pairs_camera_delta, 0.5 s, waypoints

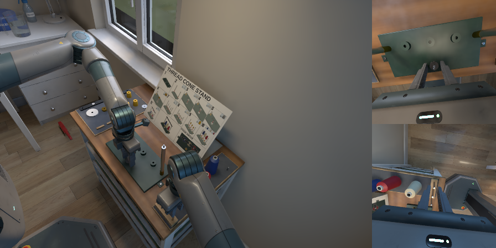R -34 278 657, -13 68 72, -72 43 -54, 22. L -248 154 873, -13 68 72, 67 59 -44, 43. Base. Camera 798, 13 -68 -72

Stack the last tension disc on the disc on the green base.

R: position x=+1 y=+0 z=+0 rotation rx=+0.0 ry=+0.3 rz=+0.2 | L: position x=+14 y=-27 z=-14 rotation rx=+0.7 ry=-3.6 rz=-3.6 | base forward=+0 left=+0 turn_left=+0.0
